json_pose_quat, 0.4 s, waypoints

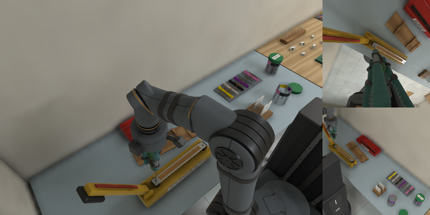R 264 -338 226, 0 0 -100, -24 -97 0, 31. Base. Camera 452 -4 924, -38 -54 -75, -80 60 -4
{"arm": {"position": [0.264, -0.338, 0.226], "rotation": [0.002, 0.993, -0.119, 0.002], "gripper": 0.031}, "base": [0.000, 0.000, 0.000]}

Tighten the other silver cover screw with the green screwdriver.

{"arm": {"position": [0.263, -0.338, 0.225], "rotation": [0.001, 0.834, -0.552, 0.001], "gripper": 0.020}}
